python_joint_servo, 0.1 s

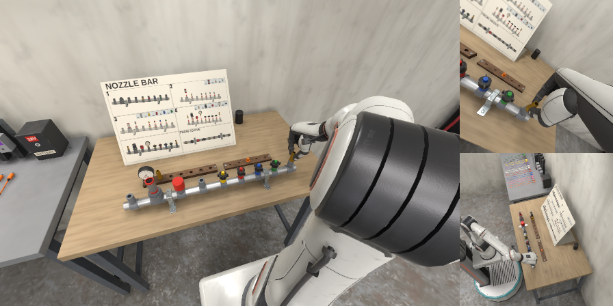R joints 48 -2 121 33 48 -90, 479 -275 135, 5 1 -100, 100 0 5, 0, tips 22 52 176, 23 82 177, 9 64 90, -15 61 79, -31 59 72. Torso joints 430. Base. Camera 19 133 680, 69 -20 -70, -28 -96 0
arm.servo_j([0.829, -0.036, 2.116, 0.584, 0.841, -1.573])
arm.gripper.move(0.000)
arm.move_thumb(0.022, 0.052, 0.176)
arm.move_index(0.023, 0.082, 0.177)
arm.move_middle(0.009, 0.064, 0.090)
arm.move_ring(-0.015, 0.061, 0.079)
arm.move_little(-0.031, 0.059, 0.072)
torso.move(0.430)
base.move(0.000, 0.000, 0.000)

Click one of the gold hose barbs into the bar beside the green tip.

arm.servo_j([0.827, -0.039, 2.113, 0.575, 0.846, -1.564])
arm.move_thumb(0.025, 0.082, 0.164)
arm.move_index(0.029, 0.053, 0.164)
arm.move_middle(0.009, 0.064, 0.089)
arm.move_ring(-0.015, 0.062, 0.079)
